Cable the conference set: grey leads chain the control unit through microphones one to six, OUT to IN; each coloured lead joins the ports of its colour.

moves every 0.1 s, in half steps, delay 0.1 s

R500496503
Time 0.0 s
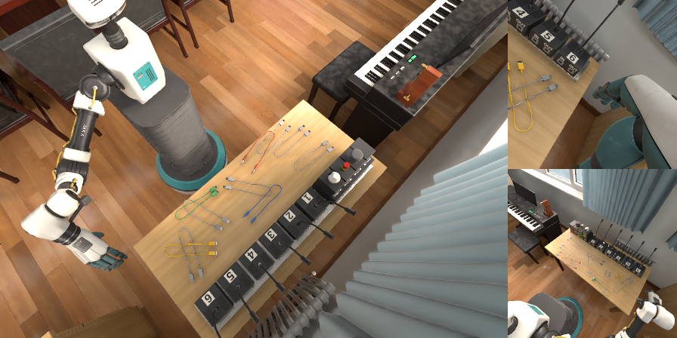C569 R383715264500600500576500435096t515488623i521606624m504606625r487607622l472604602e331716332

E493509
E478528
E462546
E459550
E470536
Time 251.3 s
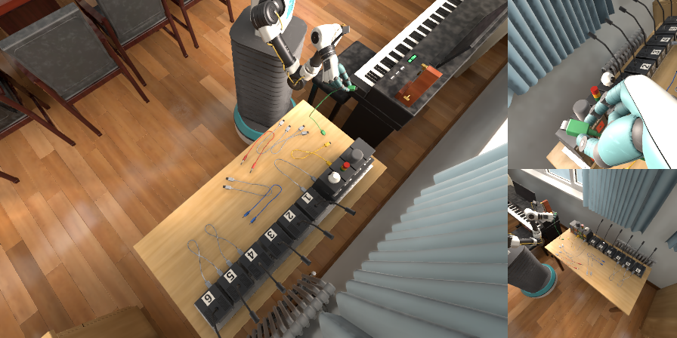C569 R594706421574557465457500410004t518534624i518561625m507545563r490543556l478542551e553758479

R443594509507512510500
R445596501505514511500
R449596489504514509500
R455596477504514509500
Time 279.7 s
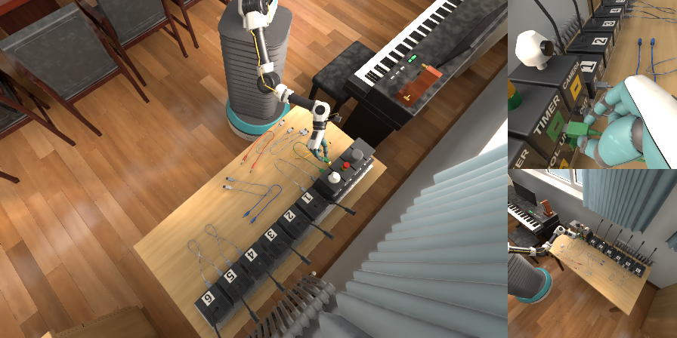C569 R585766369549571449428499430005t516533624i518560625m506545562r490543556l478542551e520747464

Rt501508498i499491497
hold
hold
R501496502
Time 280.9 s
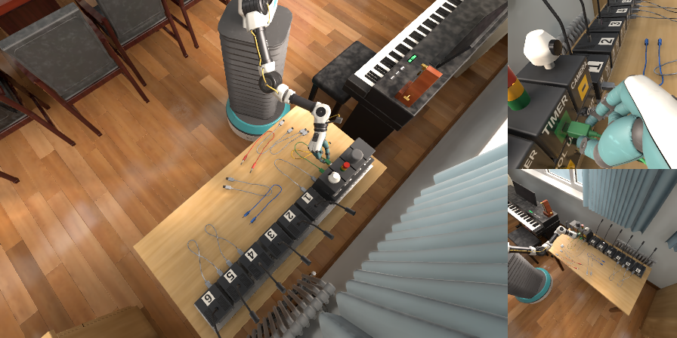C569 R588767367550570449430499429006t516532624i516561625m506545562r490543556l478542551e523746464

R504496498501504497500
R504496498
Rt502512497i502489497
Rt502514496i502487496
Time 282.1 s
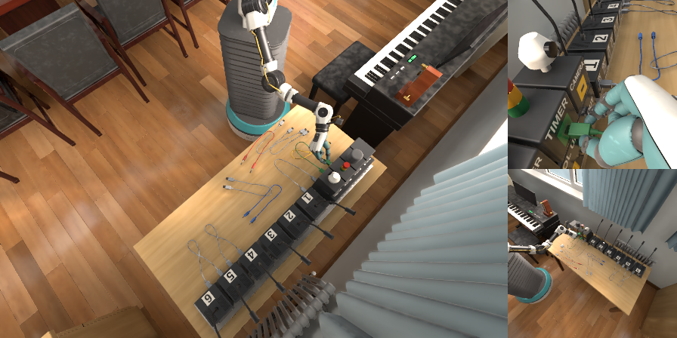C569 R588767366550568446424505435004t513534624i515561625m506545562r490543556l478542551e528745465

R513496494505514491500
R513494494505512491500
R512496492505512491500
R512496492503510492500
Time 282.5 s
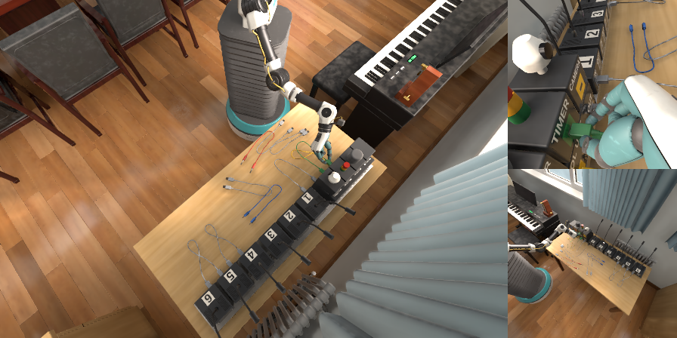C569 R590766366549567444419511443004t513534624i516560625m506545562r490543556l478542551e533743465

R511498495502506495500
R509498496
Rt510525490i505475489
hold
hold
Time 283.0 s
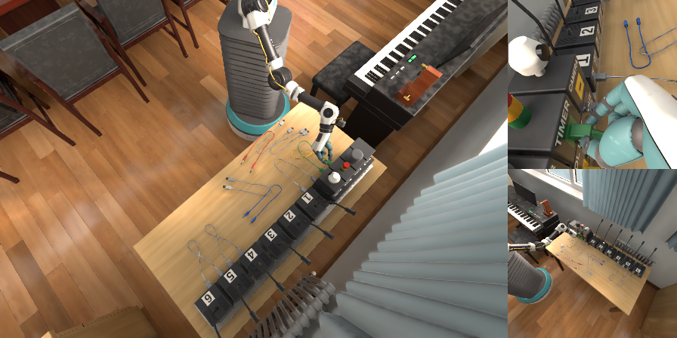C569 R590766366548567444417513445004t513534624i515561625m506545562r490543556l478542551e534742465

R504498498t505513496i502487496
R500496500t500499500i500499500
R496496502t500498500i500502500
R495494503t501496500i500504500
R489482509t502493500i500507500m500500502r500499502l500499501
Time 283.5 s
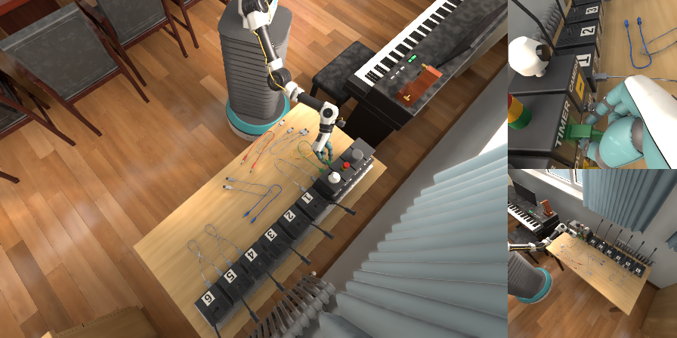C569 R590766365549567444418513445008t512531624i515563625m506545562r490543556l478542551e533742465

R482466519t502492500m500497504r500497503l501497503
R468446535500496500500t502495501i500503500m500499506r500498506l501498505
R456438549500490500500t501499501m500500506r500499504
R462458552499472503500m500500506l500500502
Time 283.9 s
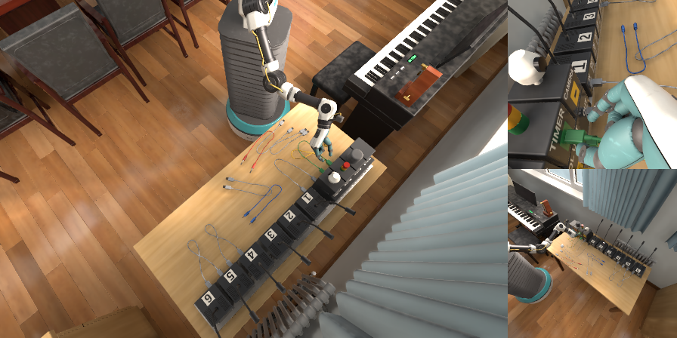C569 R585759370550567445419513443017t514524624i515569625m506544569r490540561l479539556e522745463

R480492547498452505500m500500502r500500502l500500502
R496522539497438508500m500500502r500500502
R507534534498434505500m500500502r500500502
R511538533497432503500r500500502l501500502
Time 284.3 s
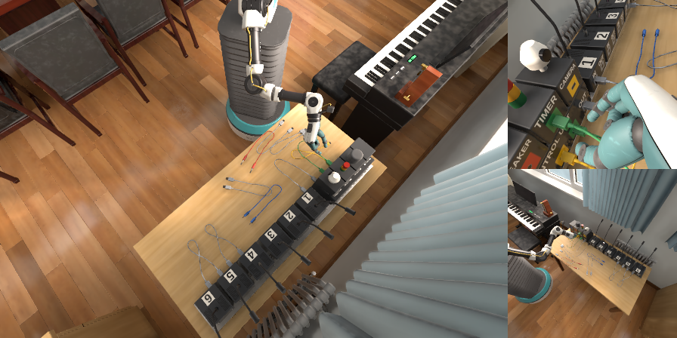C569 R583761379563568463443510418016t515525625i515569625m507543572r490540563l478539557e499742458

R510538531497432503500m500500502r500500502
R510536531495432504500r500500502
R509536529495432503500l500500501
R511538528495432503500
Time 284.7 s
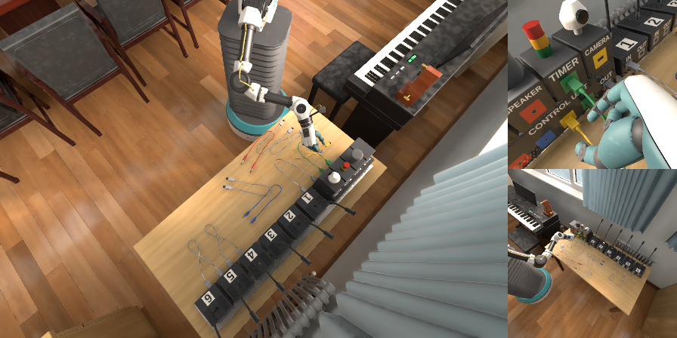C569 R586769385572569492483506402016t515525625i515569625m507543574r490540566l479539559e484732453

R511538528495434503500
R512532525494440501500
R510528522494448501500
R508522518496456500500
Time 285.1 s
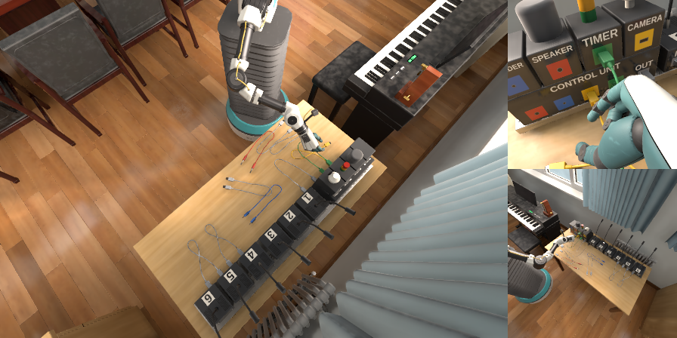C569 R588776391569570518522503403016t515525625i515569625m507543574r490540566l479539560e482729452

R507524519496458500500
R506526517496462500500
R506526517496468500500
R504524514497480499500
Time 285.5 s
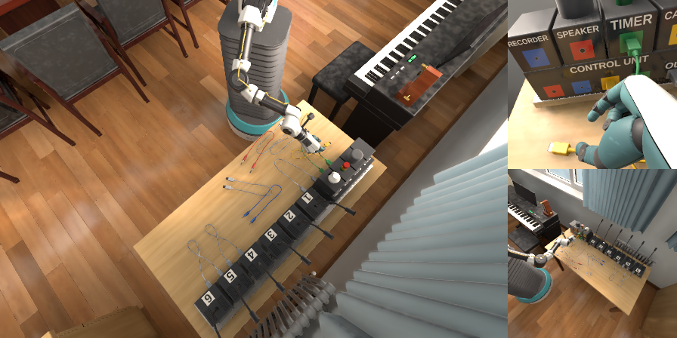C569 R589781394563570533546500411016t515525625i515569625m507543574r490540566l479539560e486730451

R502516510498490501500
hold
hold
hold
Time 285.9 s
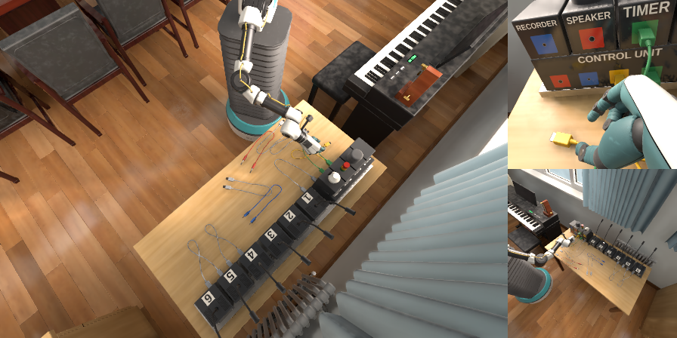C569 R589784395561571535550500413016t515525625i515569625m507543574r490540566l479539560e487732452

R510504508
R522514514
R534530522500498500500
R540538525
R537542523500498500500
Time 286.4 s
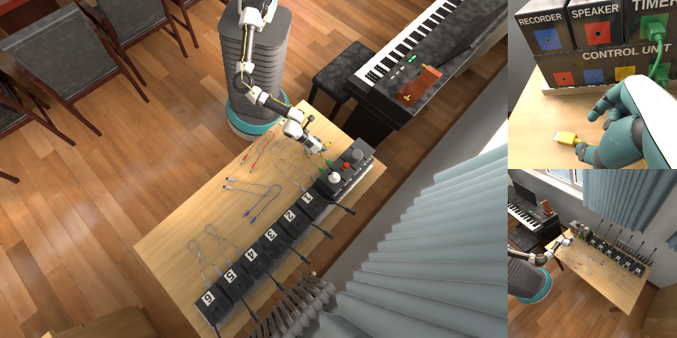C569 R593788397561571535550500414016t515525625i515569625m507543574r490540566l479539560e493739456

R526538519
R513528509
R503518505
R499506503m499500500
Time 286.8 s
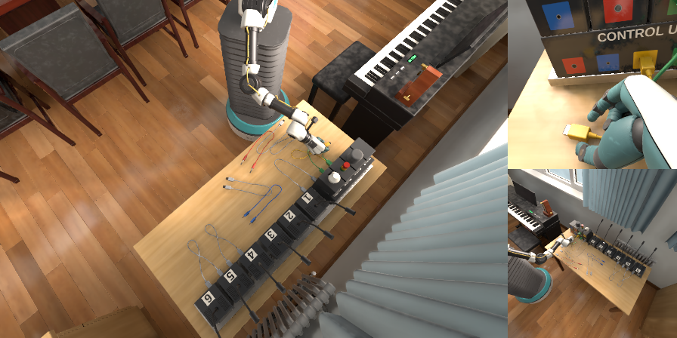C569 R598795400561571536551500414016t515525625i515569625m507543574r490540566l479539560e499744459

hold
hold
hold
hold
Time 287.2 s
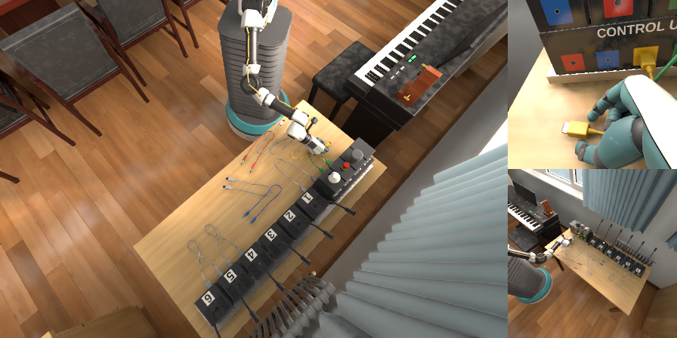C569 R598796400561571536551500414016t515525625i516569625m506543574r490540566l479539560e499744459

R502498504t500506500i500496500
R503498505
Rt499506500i499495500
R502496504t499506500i500495500
R499486503t499506500i500495500
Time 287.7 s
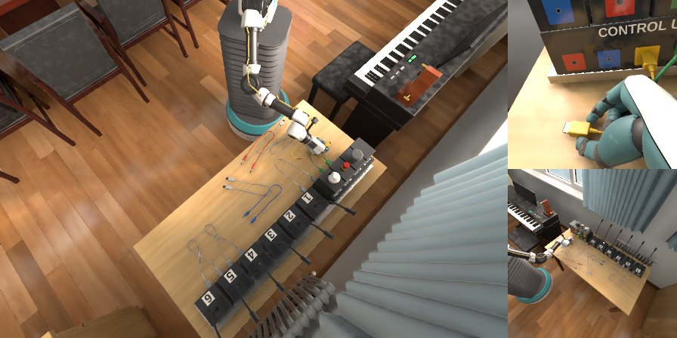C569 R598796400561571536551500414007t516531625i515564626m506543574r490540566l479539560e499744459

R497472503t499506499i501494500
R501446511500506500500t500507498i501494498
R506428522500512500500t501516495i502484495m501500498r500500498l500500498
R512420536500522500500t502523491i504477491m501500497r500500497l501500497
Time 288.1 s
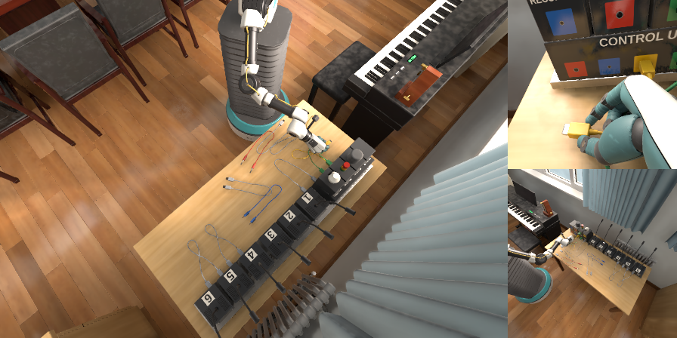C569 R598788401562571534548500412004t515534625i516562626m506543574r490540565l478539559e494742458

R516424545502526499500t502524491i504476491m500500497r500500497
R520426553501532497500m500500497r500500497l501501497
R521424556501536497500m500500497r500500497
R521420556500540496500m500500497r500500497l500500498
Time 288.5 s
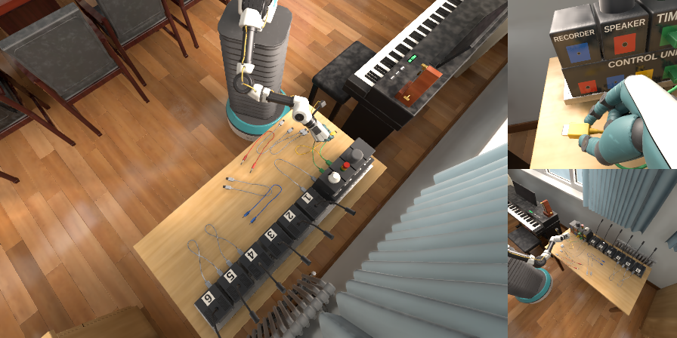C569 R602775410567571521529500404003t514535625i517562626m506543569r490540561l479540555e489744460

R519418551500540496500m500500497r500500497l500500498
R514416544500540496500
R509416540500540496500m500500497r500501497l500501498
R507414534500540496500
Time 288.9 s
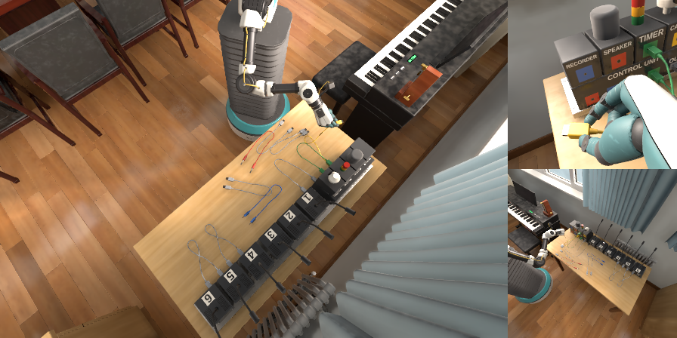C569 R605759417573569502503500400003t514535625i517562626m506543566r490540558l479540553e495750465

R503412531500540496500
R502412528500540496500m500501498r500501499l500501499
R502414528499538494500
R503426525498534496500
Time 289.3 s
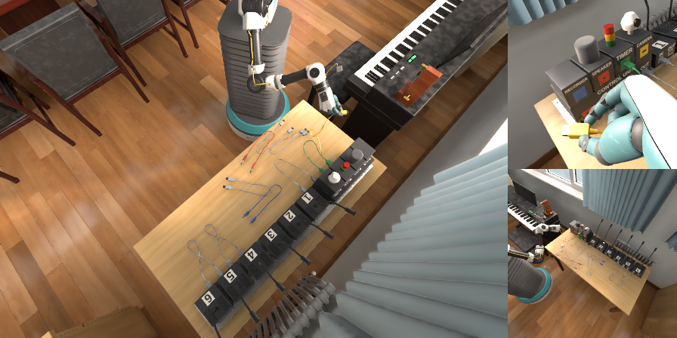C569 R605743422573566483477500403003t514535625i517562626m506544563r490542557l478541551e512757474

R503440521498526496500m500501499r499501499
R501462513499516498500
hold
R499494503
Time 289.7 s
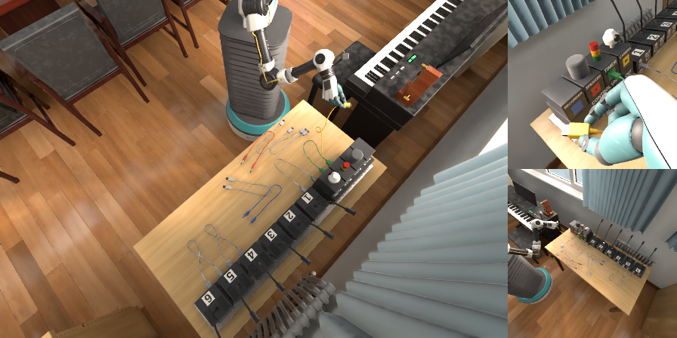C569 R605735424572564473465500406004t514535625i517562626m506545562r490542556l478542551e524759480

hold
hold
hold
R490494493500506500500
R477494478500512500500
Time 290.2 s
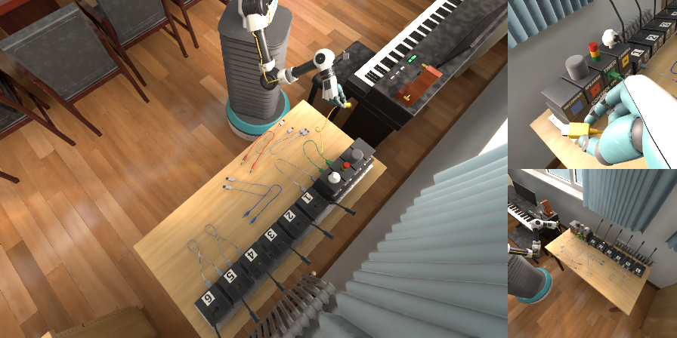C569 R605735424572564473465500406004t514535625i517562626m506545562r490542556l478542551e524759480

R455492455498524501500
R437492439499532503500
R425490427501540502500
R423490423500542500500
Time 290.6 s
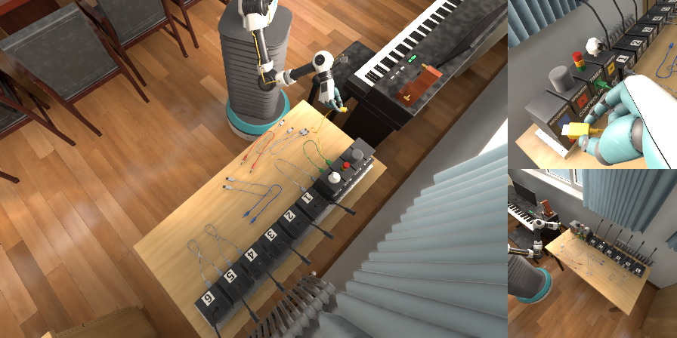C569 R596734414566565462450500413004t514535625i517562626m506545562r490542556l478542551e517754472

R421492420500542500500
R422500417501540502500
R425512413501534502500
R431526413502528504500
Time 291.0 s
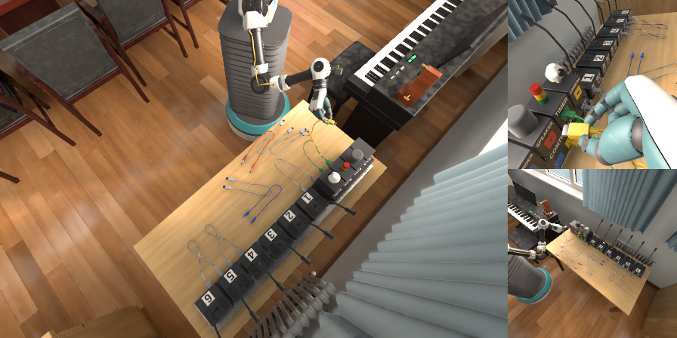C569 R581734397553565446429500430004t514535625i517562626m506545562r490542556l478542551e508746461

R440544413503518503500
R450560415504510505500
R458576418506502504500
R467584423507496506500
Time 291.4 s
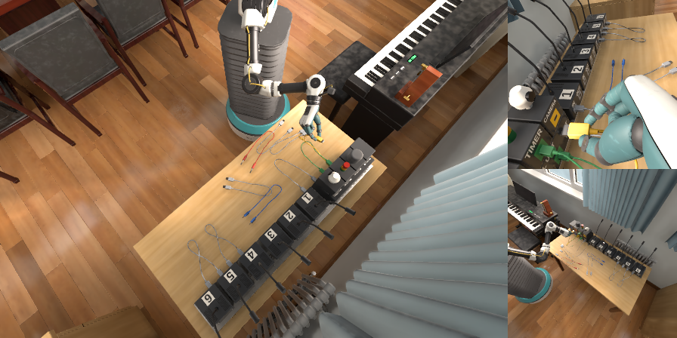C569 R570744380546568442422500438004t514535625i517562626m506545562r490542556l478542551e498738455

R476586423507492506500
R486584423504492505500
R509568428503498503500
R529550438503504503500
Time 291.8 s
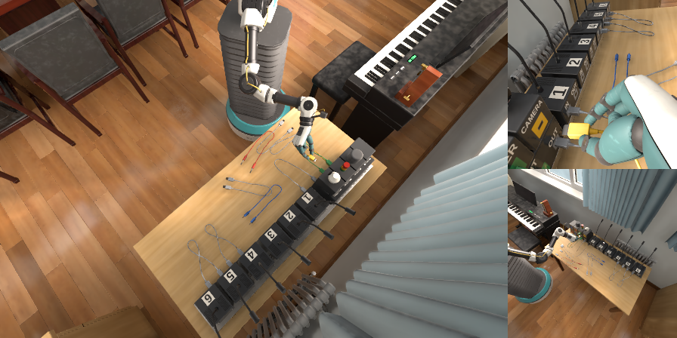C569 R566761365546571447424500435004t514535625i517562626m506545562r490542556l478542551e502740456

R540524457503506503500
R536508477
R520498491501502502500
hold
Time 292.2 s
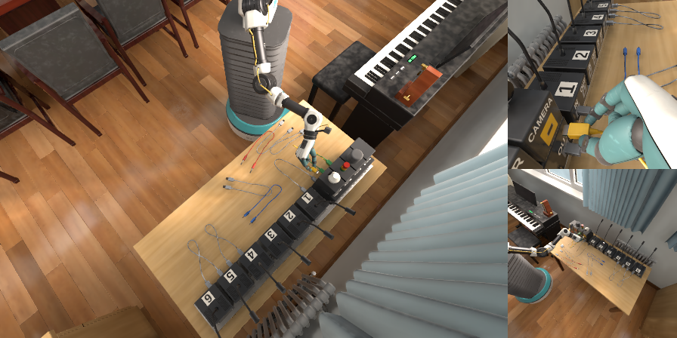C569 R572766356543573447422501437004t514535625i517561626m506545562r490542556l478542551e518741458

hold
R500494504
hold
R502494504497502499500
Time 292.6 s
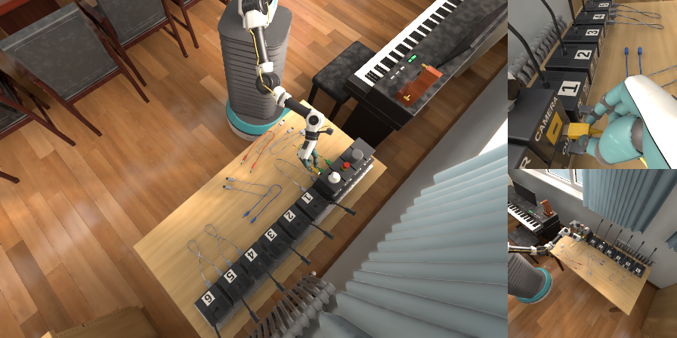C569 R572766356543574447422501438004t514535625i517561626m506545562r490542556l478542551e519741458

R503496503
R504496500497506497500
R508496498496508495500
R507496497495508494500
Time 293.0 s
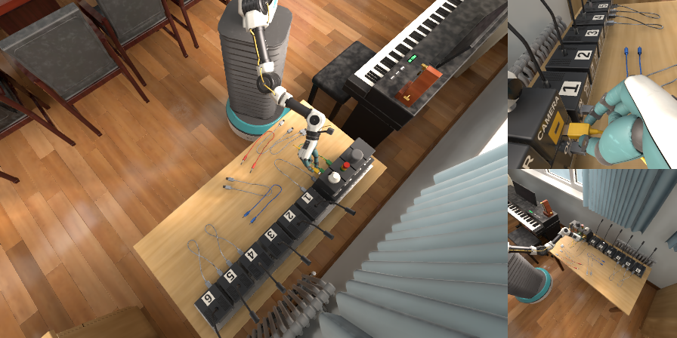C569 R573766356542572445420500440004t514535625i517561626m506545562r490542556l478542551e522741459

R507496497
R504496498497502497500
R502496499
R502496499500502500500
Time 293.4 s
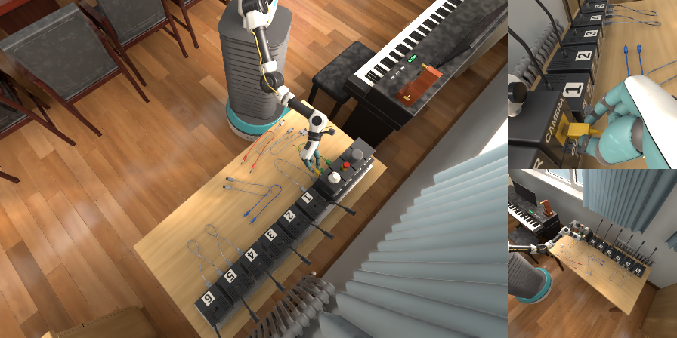C569 R575766355542570442419501442004t514535625i517562626m506545562r490542556l478542551e524741460

R504494498502504499500
R506494499501504497500
R504496500501502497500
hold
